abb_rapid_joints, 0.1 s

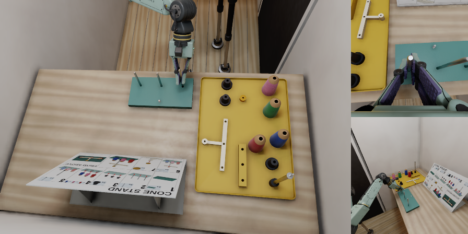R joints 94 91 -73 135 70 -80 -123, 667 -191 88, 60 -17 -78, -27 -96 1, 6. Torso joints 619. Base. Camera 1154 -177 938, -37 -6 -93, 12 99 -11
MoveAbsJ [93.8,90.6,-73.3,134.9,69.5,-80.1,-122.6], vmax, fine, tool0;
g_MoveTo 6.1;
Set_torso [618.5];
Set_base [0.0,0.0,0.0];

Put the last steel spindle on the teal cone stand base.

MoveAbsJ [94.1,89.9,-74.8,135.6,67.5,-79.6,-122.3], vmax, fine, tool0;
g_MoveTo 0.3;
